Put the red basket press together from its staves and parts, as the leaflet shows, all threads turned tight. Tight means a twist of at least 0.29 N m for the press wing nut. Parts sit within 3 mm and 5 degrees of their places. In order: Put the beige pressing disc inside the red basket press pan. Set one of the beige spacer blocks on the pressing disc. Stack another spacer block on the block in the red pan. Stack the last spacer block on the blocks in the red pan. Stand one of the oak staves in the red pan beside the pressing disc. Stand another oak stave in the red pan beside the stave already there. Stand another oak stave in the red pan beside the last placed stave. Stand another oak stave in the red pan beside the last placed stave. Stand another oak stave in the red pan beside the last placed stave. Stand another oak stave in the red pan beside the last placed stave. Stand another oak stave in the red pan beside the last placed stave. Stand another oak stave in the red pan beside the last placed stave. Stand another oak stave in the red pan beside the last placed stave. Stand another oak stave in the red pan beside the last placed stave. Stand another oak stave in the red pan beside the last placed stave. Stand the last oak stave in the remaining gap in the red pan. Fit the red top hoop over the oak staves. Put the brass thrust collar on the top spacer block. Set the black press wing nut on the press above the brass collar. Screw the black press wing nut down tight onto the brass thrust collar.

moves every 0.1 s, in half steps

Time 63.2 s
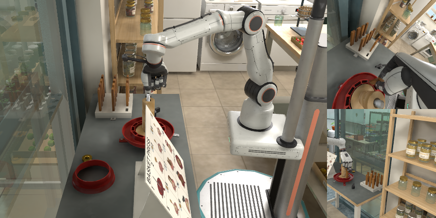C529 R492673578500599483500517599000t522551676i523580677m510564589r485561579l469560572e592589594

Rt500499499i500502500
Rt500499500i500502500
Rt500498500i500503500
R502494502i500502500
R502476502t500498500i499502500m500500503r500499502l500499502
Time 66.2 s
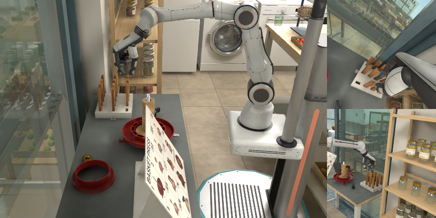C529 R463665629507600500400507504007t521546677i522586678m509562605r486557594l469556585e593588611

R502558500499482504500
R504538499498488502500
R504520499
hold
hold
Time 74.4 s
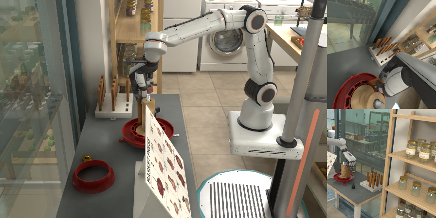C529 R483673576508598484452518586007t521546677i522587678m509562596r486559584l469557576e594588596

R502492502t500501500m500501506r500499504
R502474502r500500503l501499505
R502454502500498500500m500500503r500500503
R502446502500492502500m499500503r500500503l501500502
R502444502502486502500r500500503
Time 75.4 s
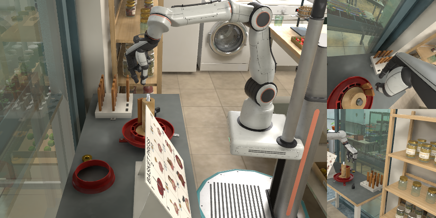C529 R481652582510599490429514569007t521546677i522587678m509562605r486557593l470555585e600586599

R477518578503468504500
R475528591501466504500
R476532595501464504500
R474534597503464506500
R474534597503464506500
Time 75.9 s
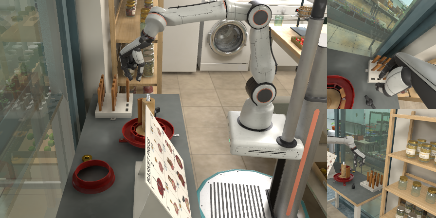C529 R473660607511599495410512541007t521546677i522587678m509562605r486557593l470555585e602585605

R474534595501464506500
R474534597501464508500
R476534595501466508500
R477532590501468506500
R478530582501470506500
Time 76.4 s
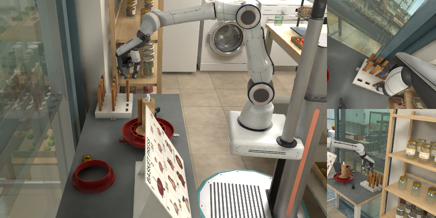C529 R466669632508600499401508509006t521546677i522587678m509562605r486557593l470555585e595587611

R482524567501476506500
R489518548501482504500
R495510531500488502500
R498504514
R501500506500500502500
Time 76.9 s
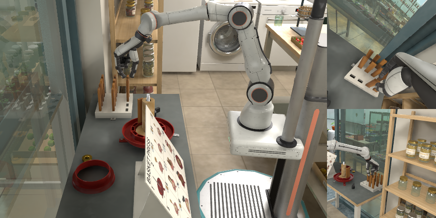C529 R463673642506600500400506496006t521546677i522587678m509562605r486557593l470555585e589590616

hold
hold
R500516498
R500534498t500504500i500497500
R502540500t500506500i500495500
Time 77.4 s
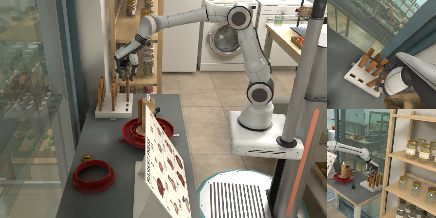C529 R462678641506600500400506496004t521548677i522585678m509562605r486557593l470555585e588590616

R502532500t500506500i500495500
R502516500t500506500i501495500
R502504500t500506500i501495500
Rt500504499i500496499
Rt501507497i501493497m500500497r500501497l500501497
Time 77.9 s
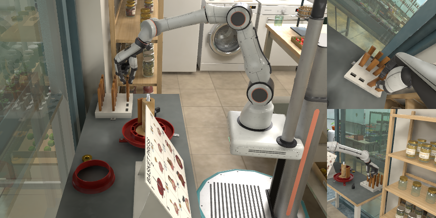C529 R462681642506600500400506496000t521553678i522582679m509562605r486557593l470555584e587590617

Rt501510496i502490496m500499495r500500496l501500496
R502494500r500500496l501501496
R504474499t501511497i501490497m500500495r500500496l501501496
R504450499i501490497m500500495r500501496
R502432500r500501496l500501497
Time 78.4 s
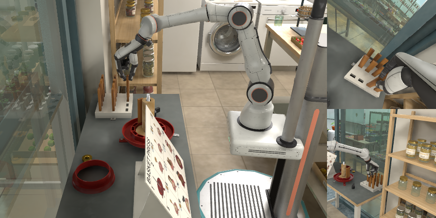C529 R463676641506600500400505496000t521554677i523581678m509561598r486557587l470557578e589590616

R500428498m500500496r500501496l500501497
R498442484500502500500m500500496r500501496l500501497
R495460466500506500500
R493478440500512500500m500501496r499501497l500501497
R488486419500516500500
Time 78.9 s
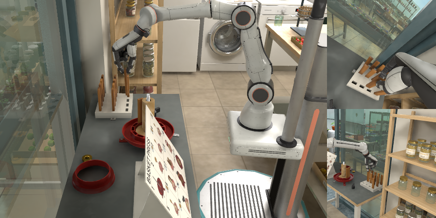C529 R461663632505600499400505503000t521554677i523581678m509562591r486559581l469559573e591588613

R486490403500518502500m500501497r499502498l500501498
R484492395500518502500
R492492392500520502500
R498490393500520502500
R512490391500520502500
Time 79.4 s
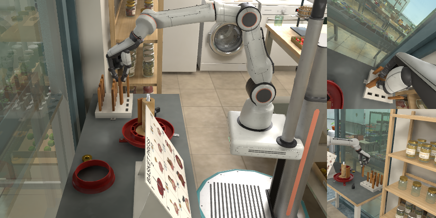C529 R458661603504600500402504522000t521554677i523581678m509563589r485560580l469560572e592588606

R525490395498520502500
R540490401498520502500
R551492407500520502500
R556492413500520502500
R555494421498518500500
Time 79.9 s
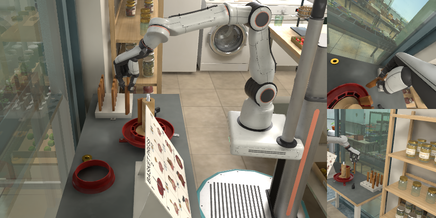C529 R470659577501600500408501540000t521554677i523581678m509563589r485560580l469560572e600586600

R545502439498514498500
R532512457500510498500
R519524477
R511530490498502498500
R504522499
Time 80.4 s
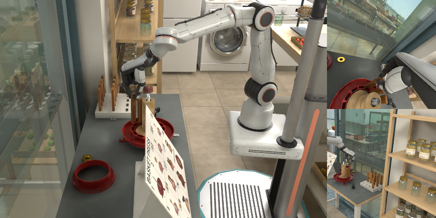C529 R476664568501600499411501546000t521554677i523581678m509563589r485560580l469560572e602585598

hold
R501496504500500498500
R503496504
R502498502
hold
hold
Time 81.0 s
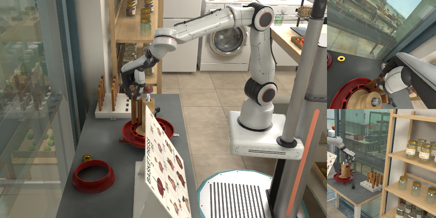C529 R476665568502600499411502546000t521554677i523581678m509563589r485560580l469560572e602585598

hold
R501496504
hold
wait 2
R504500501500502500500
R507502503500504500500
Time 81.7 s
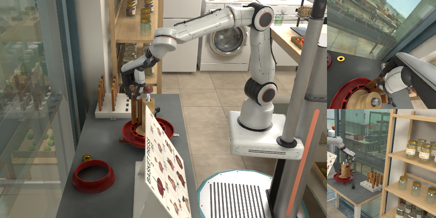C529 R476665569502600499412502547000t521554677i523581678m509563589r485560580l469560572e602585598

R509504505500504500500
R509504505500504500500
R507504503500504500500
R505508503t503510497m500501499r500501499
R502510502
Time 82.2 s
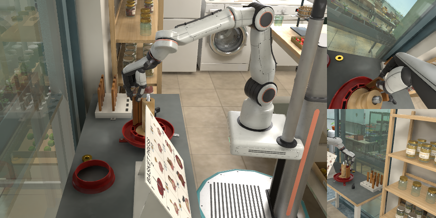C529 R478667569502600499413502550000t522554677i523581678m510564589r485561579l469560572e602585598

R502510502
R502510502
R500510502497500496500
R498508502495500493500
R499508504495500491500
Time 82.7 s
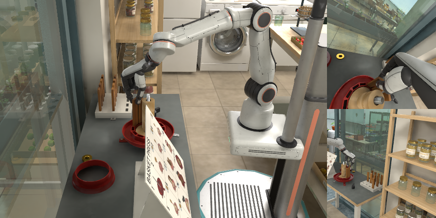C529 R477670569505600497413506550000t522554677i523581678m510564589r486561579l469560572e600586597

R501508504495500491500
R499508504495500493500
R499508504495500493500
R501508504493500491500
R500508502495500491500
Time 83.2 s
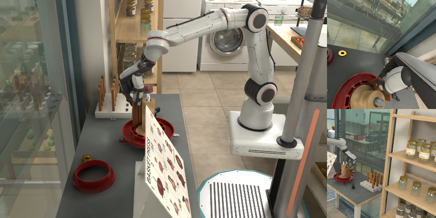C529 R477673570514599492414516549000t522553677i523581678m510564589r486561579l469560572e596587597

hold
R502500502
R502498502500500502500
hold
hold
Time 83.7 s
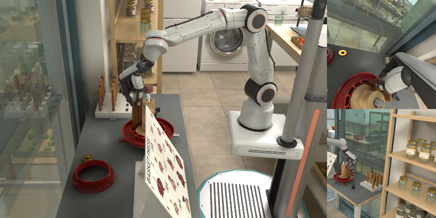C529 R477673569514599492414516549000t522553677i523581678m510564589r486561579l469560572e596587597

hold
Rt501511497
hold
Rt501506498i501495498
Rt501500500i500501500
Rt500499500
Rt500499500i500502500
Rt500498500
Rt500498500i499503500
Rt500495499i499505500m500498506r500498505l501498504
Ri499503500m500499506l500498504
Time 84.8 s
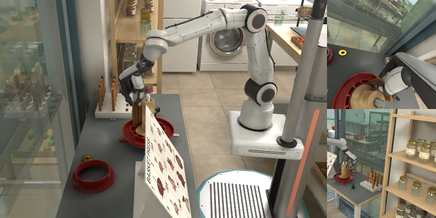C529 R477673569514599492414516549005t522548677i522586678m510562592r486559582l469558574e595587597

Rm499499511r500496506l501497508
Rm499500507r500498507l500499505
R502486502t499498501m500500504r500499506l501500504
R502462502m500500503r500501505l501500502
R503442506m500500503r500500503l501500502
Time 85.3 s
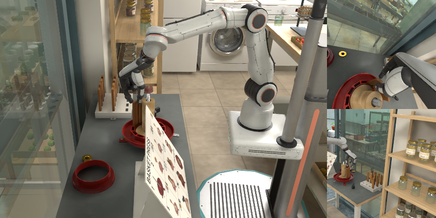C529 R477668570514599492414516549008t521545677i522587678m509562601r486557591l469556582e596587597

R502434512500498502500m500500503r500500503l500500502
R498446527500496502500t500501500m500500503l500500502
R494464543500492500500
R491488564502488500500m499500502l501499501
R488504583503484504500l501499501
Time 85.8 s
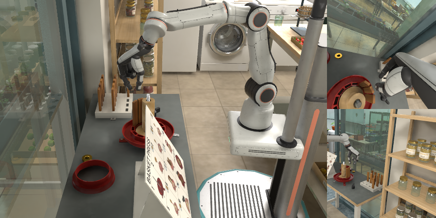C529 R475658579514599494411515544007t521546677i522587678m509562605r486557594l469556584e598586600

R488514595501482504500m500500501
R486516599501482504500
R485518603503482506500i501500500m499500500
R487516601503484506500m499500500
R487518601501482506500
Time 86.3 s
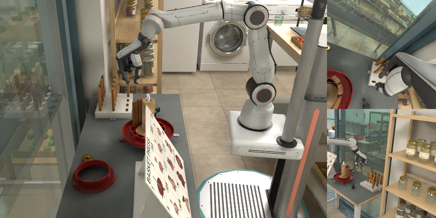C529 R471663605512599497405512528007t521546677i523587678m508562606r486557594l470555585e600586605

R485518601501482506500
R487518601501482506500
R487518601503482506500
R486516599503482506500
R486518599501482504500
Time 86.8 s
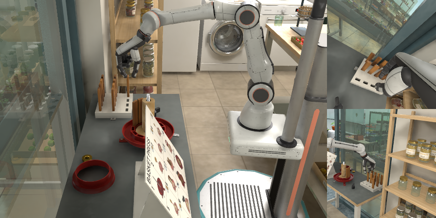C529 R466669635508600499401508508007t521546677i523587678m508562606r486557594l470555585e594587612

R490516593501484504500
R490514582501486504500
R492510566501488504500
R495508547501492504500
R498504527
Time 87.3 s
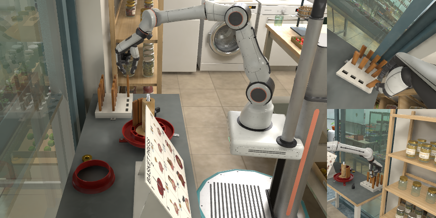C529 R462672654505600499400505497007t521546677i523587678m508562606r486557594l470555585e587591620

R499500510502498502500
R502498502
hold
hold
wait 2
R502500498
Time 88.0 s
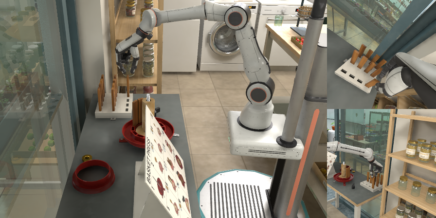C529 R462672654505600500400505496007t521546677i523587678m508562606r486557594l470555585e586591620

hold
hold
hold
R502516500
R500534500t500504499i500498500
R500540500t500507499i500496500
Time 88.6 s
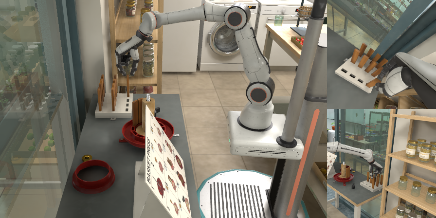C529 R462676654505600500400505496006t521547677i523586678m508562606r486557594l470555585e586592621

R502532500t500506500i500496500
R502518500t500504500i500495500
Rt500504500i500495500
Rt500502499i499498499m501500500
Rt500506498i500496498m501500497r500500498l500500498
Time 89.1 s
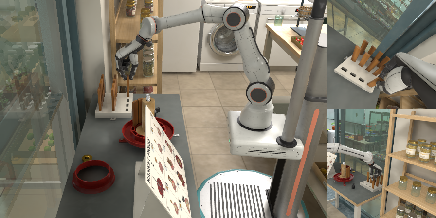C529 R462681654505600500400505496000t521552677i523582679m508562606r486557594l470555585e585592621

Rt501509497i501492497m501499495r500500496l501500496
R502494500t501509497r500500496l501501496
R502474500t501509497i501491497m500500495r500500496l501501496
R502450500m500500495r500500496l501501496
R502432500r500501496
